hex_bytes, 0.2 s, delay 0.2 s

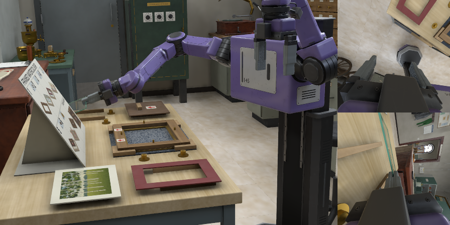R -352 404 1796, -93 31 -17, -31 -95 -6, 2. L 260 190 1153, 0 100 0, -49 0 87, 94. Camera 463, -1 25 97, 100 4 0

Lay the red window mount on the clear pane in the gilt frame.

88587E6257FE701833FFF9188529726ADA485D1000
